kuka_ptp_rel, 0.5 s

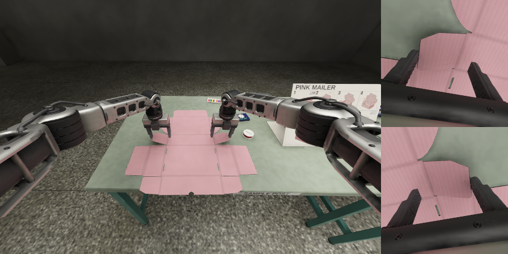R joints 78 16 -100 47 -87 71 -149, 580 -154 46, 0 3 -100, 0 -100 -3, 81. L joints 75 17 -93 48 -95 75 -147, 577 151 46, 0 -3 -100, 1 -100 3, 81. Torso joints 448. Base. Head 0 43. Camera 122 0 527, 73 0 -68, 0 -100 0

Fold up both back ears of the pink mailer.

R: PTP_REL {A1 -0.55, A2 1.20, A3 6.03, A4 0.00, A5 5.88, A6 -0.82, A7 -4.20}
R: GRIP(38.3)
L: PTP_REL {A1 -0.54, A2 1.35, A3 5.75, A4 0.72, A5 5.95, A6 -1.49, A7 -3.46}
L: GRIP(40.8)
SET_torso({t1 -0.9})
SET_base({forward -0.3, left -0.1, turn_left -0.01})
